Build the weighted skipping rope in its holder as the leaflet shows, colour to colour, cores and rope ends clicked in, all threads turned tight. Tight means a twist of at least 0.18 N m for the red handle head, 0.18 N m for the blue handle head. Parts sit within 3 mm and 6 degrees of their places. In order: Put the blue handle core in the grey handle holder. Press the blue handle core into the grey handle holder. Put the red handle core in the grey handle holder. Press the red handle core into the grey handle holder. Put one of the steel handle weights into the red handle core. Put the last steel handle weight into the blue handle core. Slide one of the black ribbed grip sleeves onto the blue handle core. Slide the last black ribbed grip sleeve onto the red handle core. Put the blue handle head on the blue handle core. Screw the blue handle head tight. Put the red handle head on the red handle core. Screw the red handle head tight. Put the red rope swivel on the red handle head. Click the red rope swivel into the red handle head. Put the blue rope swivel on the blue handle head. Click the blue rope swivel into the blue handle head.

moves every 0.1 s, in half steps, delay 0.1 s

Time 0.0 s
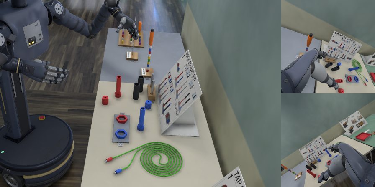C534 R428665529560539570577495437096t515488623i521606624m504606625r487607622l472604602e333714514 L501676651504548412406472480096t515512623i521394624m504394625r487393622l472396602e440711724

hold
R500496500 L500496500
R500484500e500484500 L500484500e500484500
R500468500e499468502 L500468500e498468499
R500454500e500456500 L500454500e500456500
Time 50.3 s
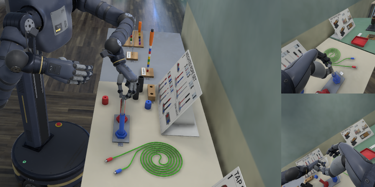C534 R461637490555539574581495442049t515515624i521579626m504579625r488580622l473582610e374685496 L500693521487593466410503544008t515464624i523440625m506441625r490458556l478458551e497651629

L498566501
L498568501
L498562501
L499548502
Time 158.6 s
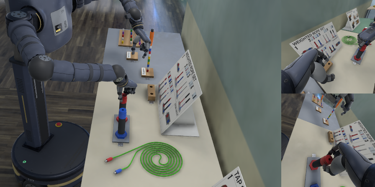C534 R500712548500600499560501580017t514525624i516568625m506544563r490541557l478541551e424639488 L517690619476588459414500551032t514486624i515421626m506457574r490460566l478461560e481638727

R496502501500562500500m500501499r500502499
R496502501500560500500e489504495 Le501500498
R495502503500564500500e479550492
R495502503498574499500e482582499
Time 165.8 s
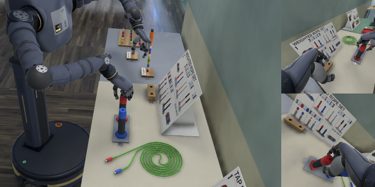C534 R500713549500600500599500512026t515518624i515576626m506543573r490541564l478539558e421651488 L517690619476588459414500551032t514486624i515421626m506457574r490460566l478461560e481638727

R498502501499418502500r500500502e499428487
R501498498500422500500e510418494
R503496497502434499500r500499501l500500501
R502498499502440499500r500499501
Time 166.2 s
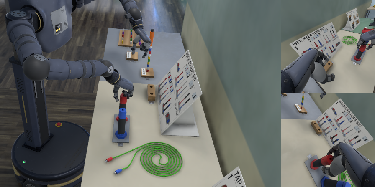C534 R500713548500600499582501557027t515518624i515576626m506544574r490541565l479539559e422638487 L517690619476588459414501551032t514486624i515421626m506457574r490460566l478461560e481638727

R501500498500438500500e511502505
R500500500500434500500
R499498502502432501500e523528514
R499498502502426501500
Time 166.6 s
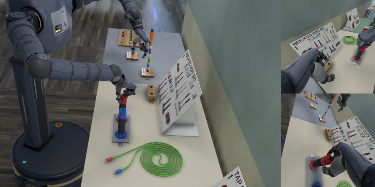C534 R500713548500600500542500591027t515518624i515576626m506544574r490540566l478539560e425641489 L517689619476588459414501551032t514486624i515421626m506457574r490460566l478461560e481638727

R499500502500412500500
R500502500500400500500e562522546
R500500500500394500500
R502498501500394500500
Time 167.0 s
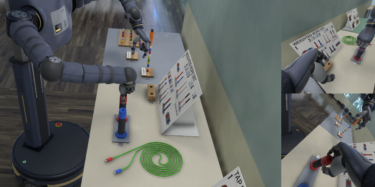C534 R500713548501600500471500596027t515518624i515576626m506544574r490540566l478539560e437646498 L517690619476588459414500551032t514486624i515421626m506457574r490460566l478461560e481638727

R499500502499394502500e575500574
R500500500498392501500
R501500498498392499500
R501500498498396499500t500504501i500495500e550488567
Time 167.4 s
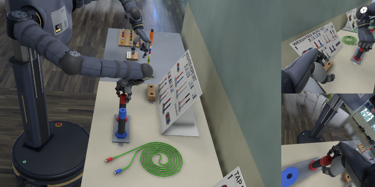C534 R500713549500600502412499548027t515518624i515575626m506544574r490540566l478539560e451647513 L517690619476588459414500551032t514486624i515421626m506457574r490460566l478461560e481638727

R501500498496406499500
R501498498496422499500t500505500i500495500
R499500498496448501500t500505500i500495500
R501498498498474499500t500505500i500495500
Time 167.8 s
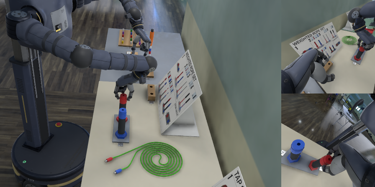C534 R500713549500600501400500503019t515523625i515570626m506544574r490540566l478539560e457645522 L517690619476588459414500551032t514486624i515421626m506457574r490460566l478461560e481638727

R501500498498494499500t499500500i500494500
R501500498498512499500t500506498i500494498
R500500500498540499500t501513496i502487496m500500497r500500497l500500498e493500488
R500500500500566500500t502520494i503482494l501500497
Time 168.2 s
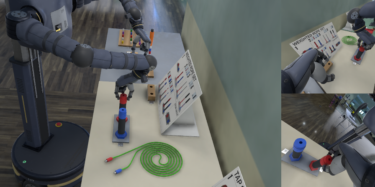C534 R500713549500600500401500512017t515524624i515568625m507544573r490540565l478539559e457645521 L517689619476588459414501551032t514486624i515421626m506457574r490460566l478461560e481638727

R501500498500584500500t502519495m500500497r500500497
R499500498501596498500m500500497r500500497l501501497e458508439
R498500499501600498500i502482495m500500497r500500497
R498500499501602498500m500500497r500500497l500500498
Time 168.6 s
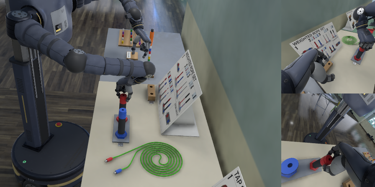C534 R500713549500600499430501571016t514524624i516568625m507544569r490540561l479540555e449646510 L517690619476588459414500551032t514486624i515421626m506457574r490460566l478461560e481638727

R499500498500602500500t504519496m500500497r500500497l500500498e432500428
R499500498502602501500
R498500499501602498500m500500497r500501498l500501498e426490437
R498502499501600498500
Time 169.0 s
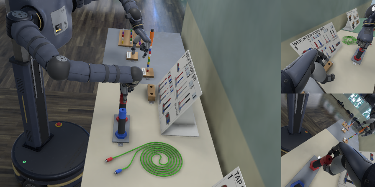C534 R500713548499600499497501600016t514525624i516568625m507544565r490540558l479540553e434646496 L517690619476588459414500551032t514486624i515421626m506457574r490460566l478461560e481638727

R498502499501598498500e436472454
R498502499501594498500m500501498r499501499l500501499e455454467
R498502499501578498500
R496502499501564498500e488450491
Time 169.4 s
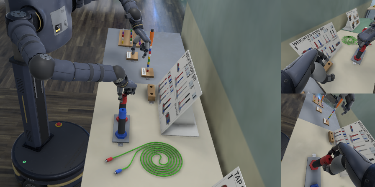C534 R500713548500600500559500581016t515525624i516568626m507545563r490542557l478542551e425638488 L517690619476588459414500551032t514486624i515421626m506457574r490460566l478461560e481638727

R496502501500556500500r500501499
R496502501500554500500e493488496
R497502503500556500500e484532491 Le498508499
R498502501500560500500t505517495r500501500e483556493
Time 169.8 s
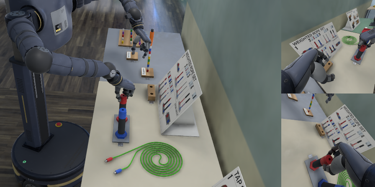C534 R500713548500600500586500551016t513525624i516568626m507545563r490542556l478542551e423636487 L517690619476588459414500551032t514486624i515421626m506457574r490460566l478461560e481639727

R498502499498564499500 Le503490497
R498502499498566499500t508518495
R500500500498564499500
R498500499498556499500t512518495i500481494
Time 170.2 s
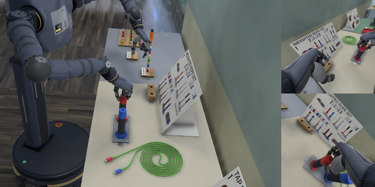C534 R500713549500600500600500507016t508526624i518568626m507545563r490543556l478542551e423644488 L517690619476588459414500551032t514486624i515421626m506457574r490460566l478461560e481638727

R499500498498540499500
Rt514517495
R498500506
Rt515518496i502483495
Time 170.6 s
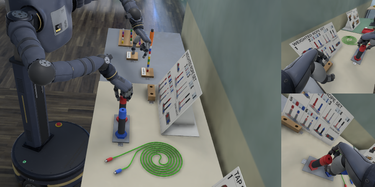C534 R500713548501600500600499490016t509526623i515568625m507545563r490543556l478542551e425646489 L517690618476588459414500551032t514486624i515421626m506457574r490460566l478461560e481638727

hold
R498500506501514502500
R498500506501536502500
R498500506500548500500
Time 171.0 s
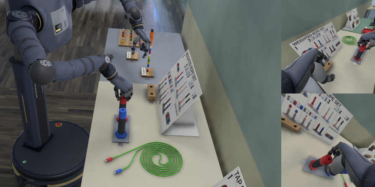C534 R500713548500600501598500479017t513525624i516568625m507545563r490543556l478542551e427647490 L517690618476588459414500551032t514486624i515421626m506457574r490460566l478461560e481638727

R497500503498546499500e533512523
R498500501500534500500
R501500504500516500500
R500500506
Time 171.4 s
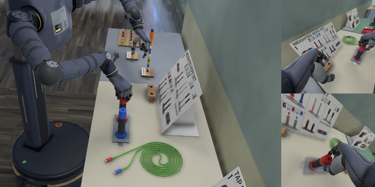C534 R500713548501600500590500456016t513525624i515568625m507545563r490543556l478542551e430649493 L517690618476588459414500551032t514486624i515421626m506457574r490460566l478461560e481638727

hold
Rt511518495i501484495
Rt506508498i501492498
Rt500499500i501500500
Rt500498500i500502500
Rt501497500i500502500
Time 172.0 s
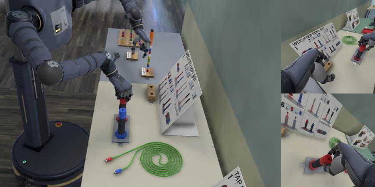C534 R500713548501600500590499456018t512524624i516569625m507545563r490543556l478542551e431649494 L517690618476588459414500551032t514486624i515421626m506457574r490460566l478461560e481638727

Rt501497500i500503500
Rt501494500i500506500m500499503r500499502l500499502
Rt502496500m500498507r500497504l501498503
Ri500502500m500498507r500498506l501497504
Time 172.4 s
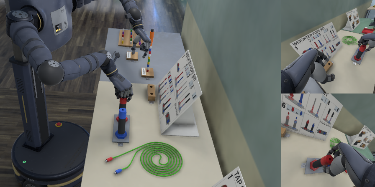C534 R500713548500600500590500456026t513518624i515576625m507544566r490541558l478541553e431649494 L517690619476588459414500551032t514486624i515421626m506457574r490460566l478461560e481638727

Rm500500506r500499503l501499505
Rm500501505r500500502
Rr500500502l500500503
Rr500499503
